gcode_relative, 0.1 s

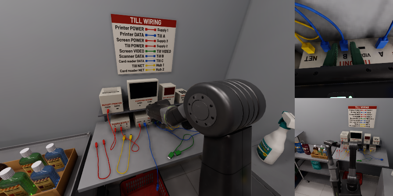R 233 570 962, 14 49 -86, -97 26 -2, 27. Base. Head 60 24. Camera -124 82 1426, 46 79 -41, 86 -51 0

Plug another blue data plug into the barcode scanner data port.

G91 G1 X-1.4 Y-8.2 Z7.8 A0.3 B-0.2 C-1.0 S26.6
